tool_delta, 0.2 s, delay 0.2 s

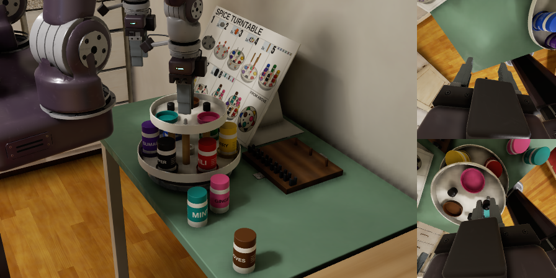R -48 512 1081, 1 100 0, -18 0 -98, 17. L -183 503 1368, 1 100 0, -8 0 -100, 60. Base. Camera 704, 0 48 88, 100 0 0

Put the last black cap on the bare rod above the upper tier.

R499501505500500501483 L501500500 B500500500
